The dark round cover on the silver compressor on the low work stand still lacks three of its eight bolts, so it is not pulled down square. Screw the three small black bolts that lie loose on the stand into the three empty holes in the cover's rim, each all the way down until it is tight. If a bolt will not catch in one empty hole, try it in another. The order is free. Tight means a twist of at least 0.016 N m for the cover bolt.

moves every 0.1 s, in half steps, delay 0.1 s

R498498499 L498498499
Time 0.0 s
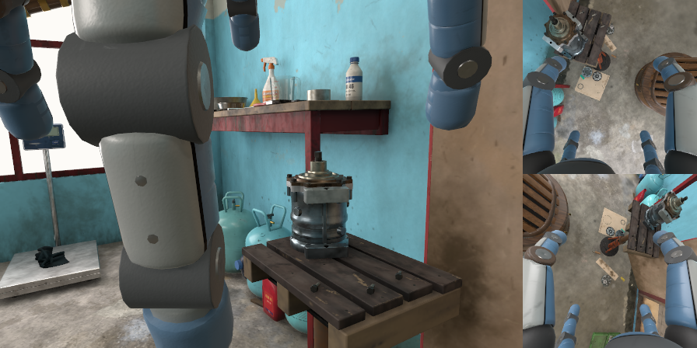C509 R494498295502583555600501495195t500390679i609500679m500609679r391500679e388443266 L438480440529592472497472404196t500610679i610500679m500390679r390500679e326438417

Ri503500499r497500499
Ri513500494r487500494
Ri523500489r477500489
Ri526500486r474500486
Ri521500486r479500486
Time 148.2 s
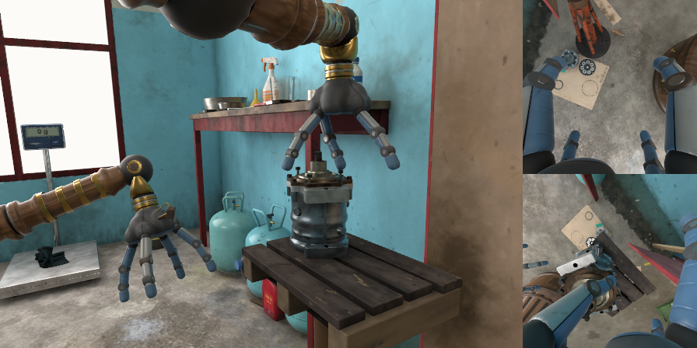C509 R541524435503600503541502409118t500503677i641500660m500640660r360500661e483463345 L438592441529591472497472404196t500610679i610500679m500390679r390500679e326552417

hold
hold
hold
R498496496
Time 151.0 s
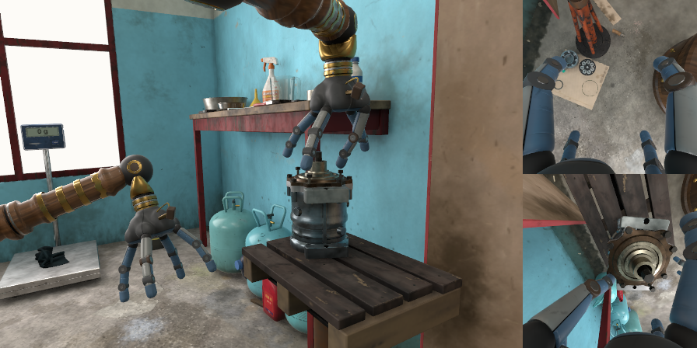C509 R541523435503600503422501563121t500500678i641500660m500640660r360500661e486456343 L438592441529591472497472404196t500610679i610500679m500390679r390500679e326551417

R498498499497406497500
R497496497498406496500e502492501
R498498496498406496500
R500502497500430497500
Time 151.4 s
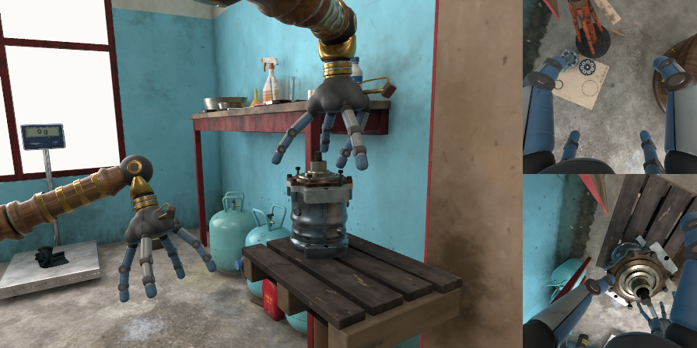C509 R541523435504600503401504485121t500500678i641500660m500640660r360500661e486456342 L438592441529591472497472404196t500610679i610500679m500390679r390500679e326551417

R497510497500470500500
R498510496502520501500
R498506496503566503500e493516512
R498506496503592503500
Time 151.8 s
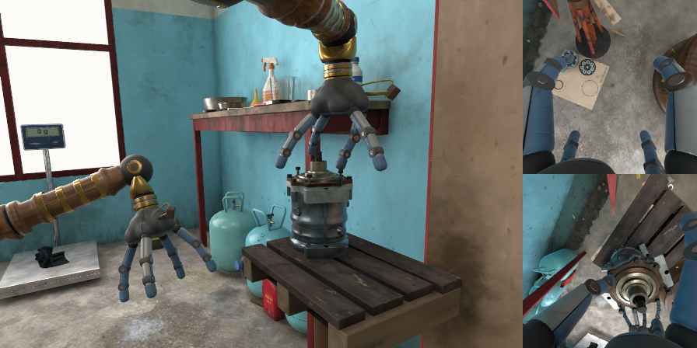C509 R541524435504600503403504477120t500501678i641500660m500640660r360500661e487456342 L438592441529591472497472404196t500610679i610500679m500390679r390500679e326551417

R498504496502598504500
R498504496502598504500
R497504497502598504500
R497504497503598503500
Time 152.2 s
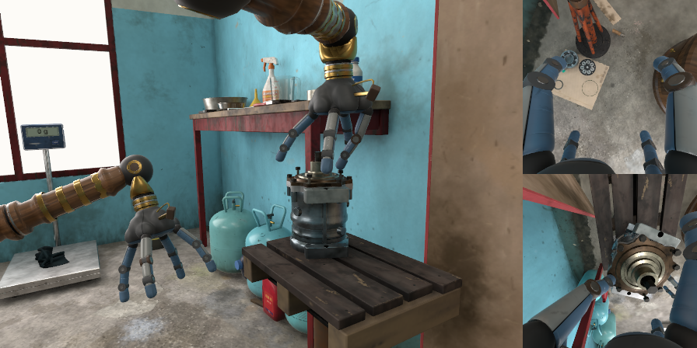C509 R541524435503600503412502547119t500502678i641500660m500640660r360500661e485458343 L438592441529591472497472404196t500610679i610500679m500390679r390500679e326552417

R498504496503598503500
R498504496503596503500e494502510
R497504497502596504500
R497504497502598504500
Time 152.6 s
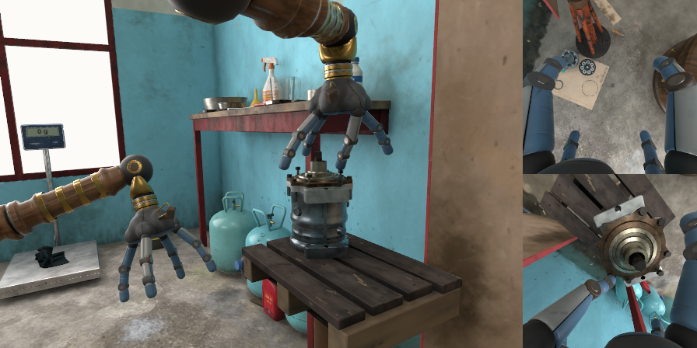C509 R541524435503600502466499594119t500502677i641500660m500640660r360500661e485459344 L438592441529591472497472404196t500610679i610500679m500390679r390500679e326552417

R497504497503598503500
R498504496503596503500
R498504496505596504500e497504503
R497504497503598503500
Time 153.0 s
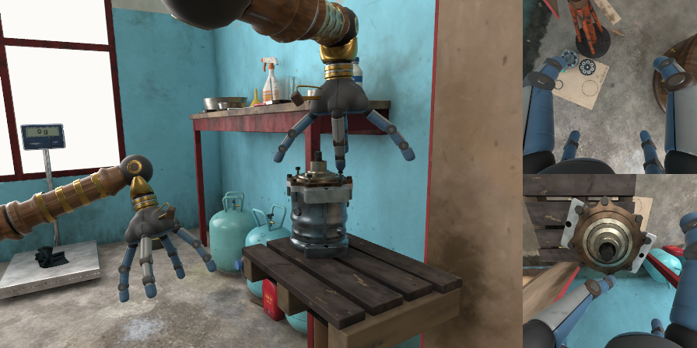C509 R541524435503600502538497593118t500502677i641500660m500640660r360500661e484461345 L438592441529591472497472404196t500610679i610500679m500390679r390500679e326551417

R497504497503598503500
R497504497503596503500
R498504496503596503500
R498504496505598504500e498500506
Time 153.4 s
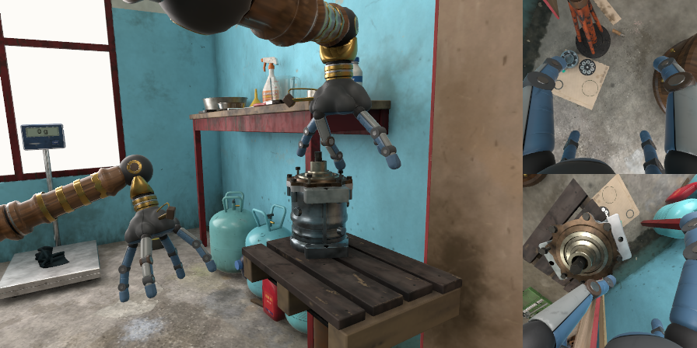C509 R541524435503600503590496543118t500503677i641500660m500640660r360500661e483462345 L438592441529591472497472404196t500610679i610500679m500390679r390500679e326551417

R498504496505598504500
R498502496503596503500
R497502497502596504500
R498502496503598505500
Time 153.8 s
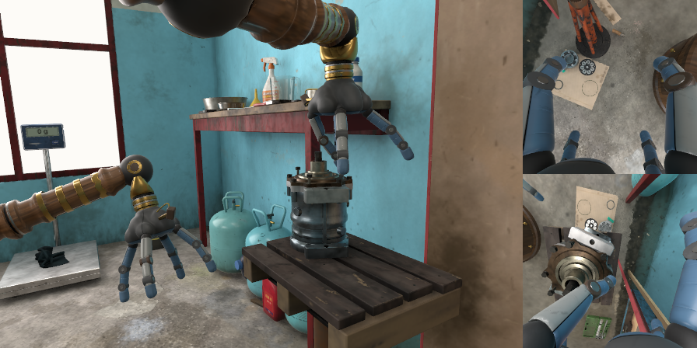C509 R541524435503600503596498472118t500503677i641500660m500640660r360500661e483463345 L438592441529591472497472404196t500610679i610500679m500390679r390500679e326551417

R498502496503598503500
R498502496503596503500e499508502
R497504497503596503500
R498502496503584503500
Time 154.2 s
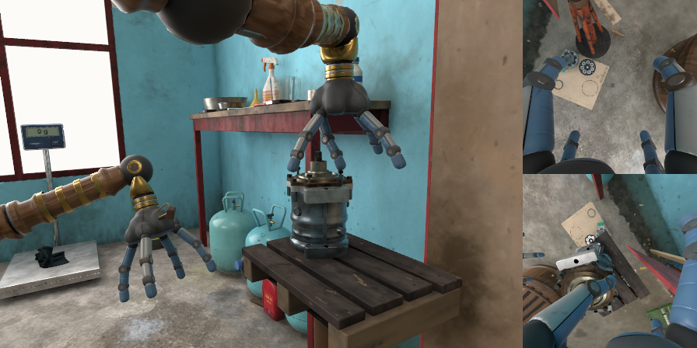C509 R541524435503600504553502415118t500503677i641500660m500640660r360500661e482464345 L438592441529591472497472404196t500610679i610500679m500390679r390500679e326551417

R497502497502548501500
R497502497500516500500
hold
hold
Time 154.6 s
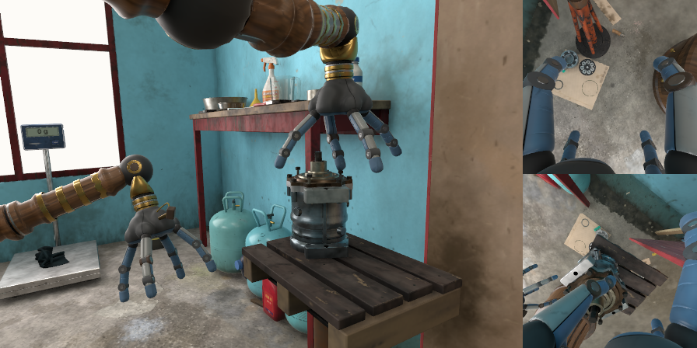C509 R541524435503600503524503403118t500503677i641500660m500640660r360500661e482466346 L438592441529591472497472404196t500610679i610500679m500390679r390500679e326552417

hold
R497496497
R497490497500494500500
R497490497500460500500e507474498
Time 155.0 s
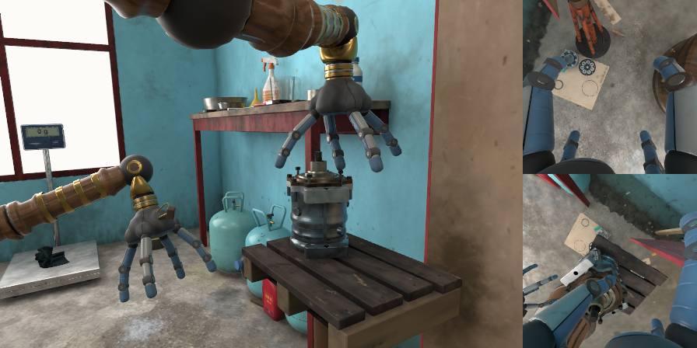C509 R541524435503600503525503403120t500501678i641500660m500640660r360500661e482466346 L438592441529591472497472404196t500610679i610500679m500390679r390500679e326552417

R498494496498424499500e508470494
R502494494498408496500
R500496497497404497500
R498496499497404497500
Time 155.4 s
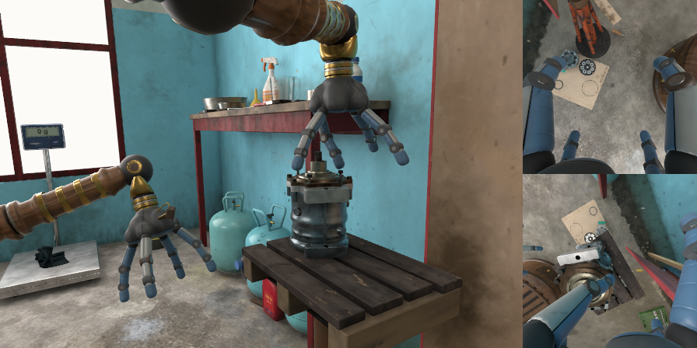C509 R541523435503600503573500432121t500500678i641500660m500640660r360500661e484462344 L438592441529591472497472404196t500610679i610500679m500390679r390500679e326552417

R497498497498406499500
R498498496500406497500e503488503
R500498497498404496500
R500498497497404497500
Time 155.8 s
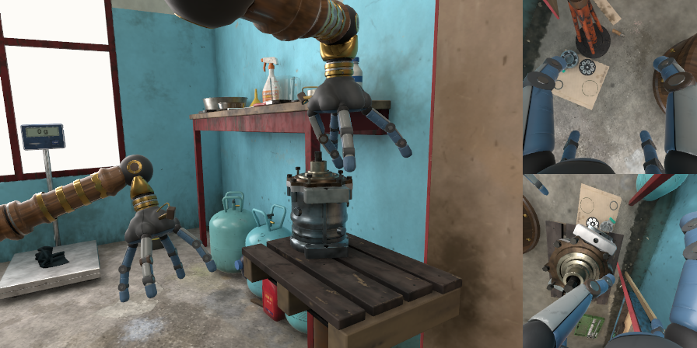C509 R541523435503600503600497499121t500500678i641500660m500640660r360500661e484460344 L438592441529591472497472404196t500610679i610500679m500390679r390500679e326551417

R497500497497406497500
R498498496498406496500
R498496496497406497500
R498498496497406497500
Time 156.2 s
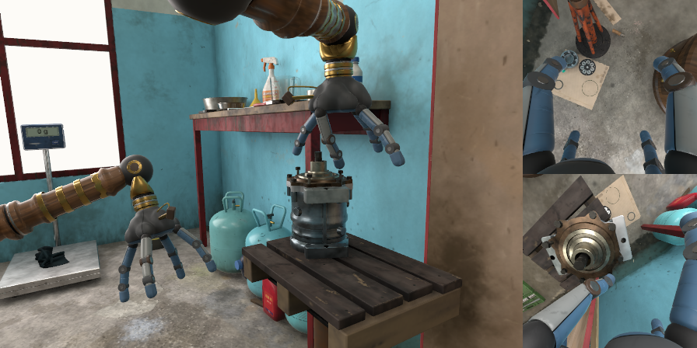C509 R541523435503600503581496559121t500500678i641500660m500640660r360500661e485459344 L438592441529591472497472404196t500610679i610500679m500390679r390500679e326551417

R497498497497406497500e496488505
R498498496498406496500
R501496496498406496500
R498498496497404497500
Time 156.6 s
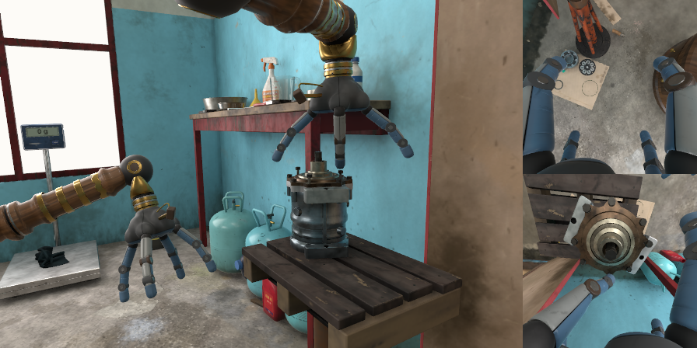C509 R541523435503600503521497598121t500500678i641500660m500640660r360500661e485458343 L438592441529591472497472404196t500610679i610500679m500390679r390500679e326552417

R497498497497404497500
R498498499497406497500
R500498497497406497500e495490506
R497498497498406496500
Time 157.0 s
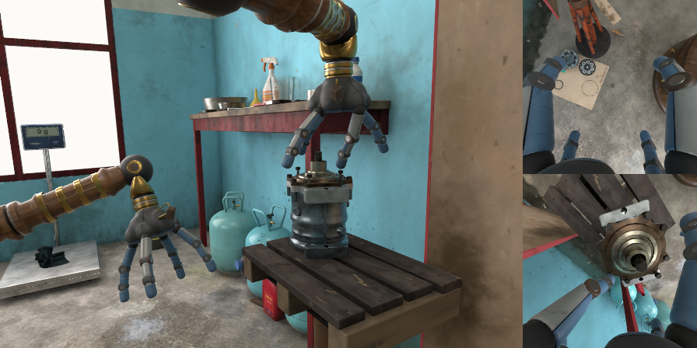C509 R541523435503600502450499586121t500500678i641500660m500640660r360500661e485458344 L438592441529591472497472404196t500610679i610500679m500390679r390500679e326552417

R498496496498406496500
R498498496497404497500
R498498499497404497500e494490508
R498498499498406496500
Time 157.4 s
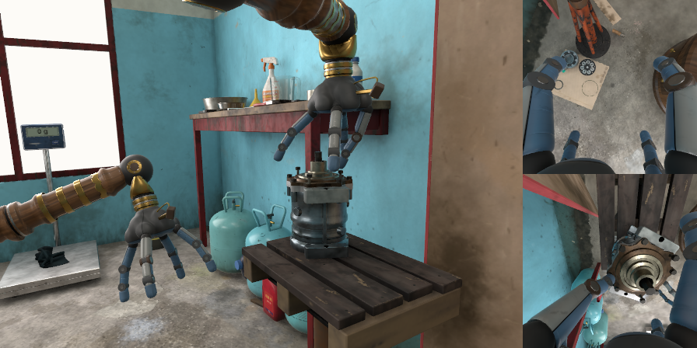C509 R541523435503600502402503521121t500500678i641500660m500640660r360500661e486457343 L438592441529591472497472404196t500610679i610500679m500390679r390500679e326552417

R500496497498406496500
R498504496498432499500
R498510496500470500500
R498510496502520501500
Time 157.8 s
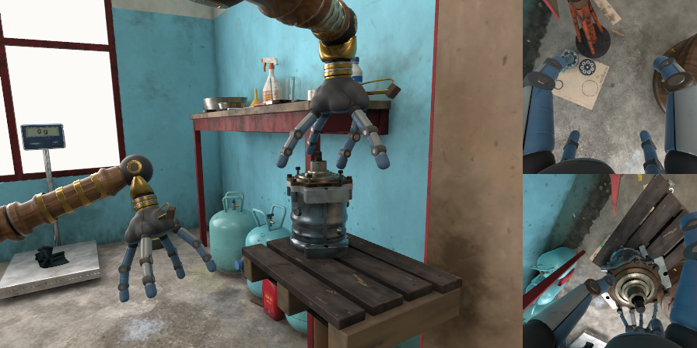C509 R541524435503600503407504464121t500500678i641500660m500640660r360500661e486456342 L438592441529591472497472404196t500610679i610500679m500390679r390500679e326552417

R498506496503566503500
R497506497503590503500
R497506497502598504500
R497506497502598504500
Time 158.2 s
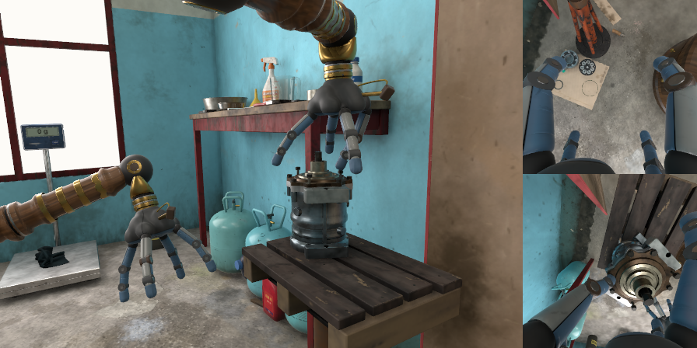C509 R541524435504600503401503512119t500502678i641500660m500640660r360500661e486458342 L438592441529591472497472404196t500610679i610500679m500390679r390500679e326552417

R498506496502598504500
R498506496503598503500
R498506496503598503500e494500510
R498504496503598503500
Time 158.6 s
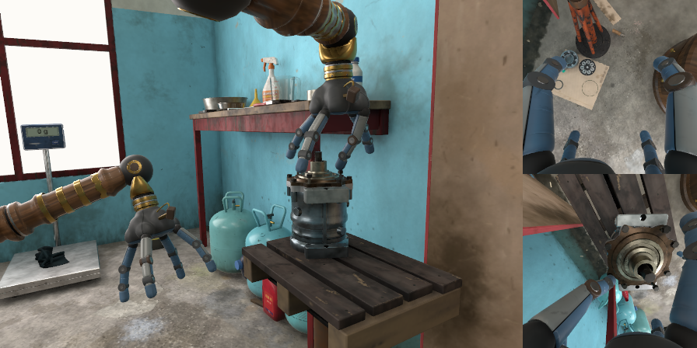C509 R541524435503600503435500576118t500503677i641500660m500640660r360500661e485459343 L438592441529591472497472404196t500610679i610500679m500390679r390500679e326552417

R497504497503596503500
R497504497503596505500
R498504496503598505500
R498504496503598503500
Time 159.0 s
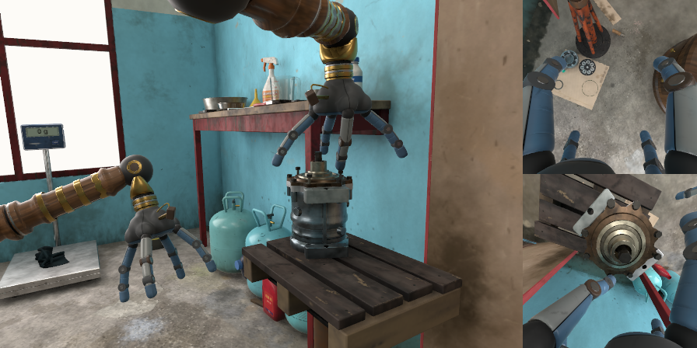C509 R541524435502600503502497600118t500502677i641500660m500640660r360500661e484459344 L438592441529591472497472404196t500610679i610500679m500390679r390500679e326552417

R497504497503596503500
R498504496503596503500e496500507
R498504496502598504500
R498504496502598504500
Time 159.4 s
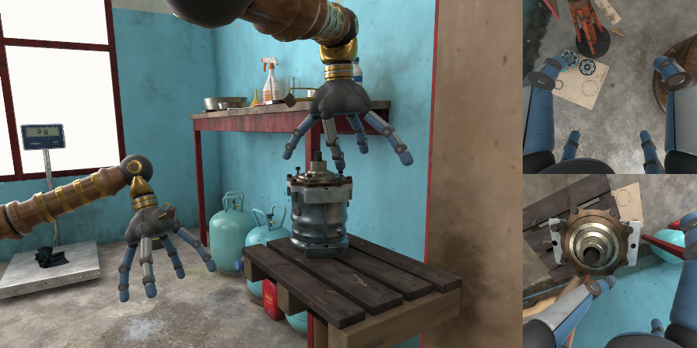C509 R541524435503600503568496573118t500503677i641500660m500640660r360500661e484460344 L438592441529591472497472404196t500610679i610500679m500390679r390500679e326551417

R497504497503596503500
R497504497503596503500
R498504496503598503500
R498504496503598503500e497504503
